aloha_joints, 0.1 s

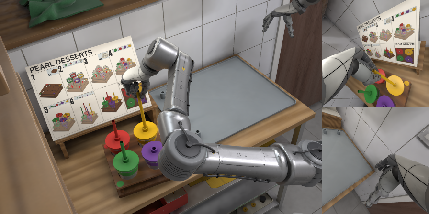R joints 74 68 -41 86 -97 80 -167, 675 -272 246, 0 0 -100, 94 34 0, 104, tips 9 -10 133, 25 112 135, 6 113 135, -11 113 131. L joints 100 89 -80 108 76 -90 79, 635 473 306, 1 0 -100, -76 -65 -1, 1, tips 16 -38 134, 17 -61 136, 7 -49 68, -11 -46 61. Torso joints 577. Base. Camera -228 864 1112, 64 -36 -68, -55 -83 -8
[1.743, 1.553, -1.395, 1.879, 1.324, -1.564, 1.379, 0.01, 0.016, -0.038, 0.134, 0.017, -0.061, 0.136, 0.007, -0.049, 0.068, -0.011, -0.046, 0.061, 1.285, 1.191, -0.714, 1.499, -1.690, 1.394, -2.915, 1.00, 0.009, -0.010, 0.133, 0.025, 0.112, 0.135, 0.006, 0.113, 0.135, -0.011, 0.113, 0.131, 0.577, 0.000, 0.000, 0.000]

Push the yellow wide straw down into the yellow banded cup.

[1.742, 1.554, -1.395, 1.881, 1.324, -1.563, 1.380, 0.00, 0.015, -0.047, 0.131, 0.018, -0.052, 0.133, 0.007, -0.049, 0.068, -0.011, -0.046, 0.061, 1.285, 1.191, -0.714, 1.499, -1.690, 1.394, -2.915, 1.00, 0.009, -0.010, 0.133, 0.025, 0.112, 0.135, 0.007, 0.113, 0.135, -0.011, 0.113, 0.131, 0.577, 0.000, 0.000, 0.000]
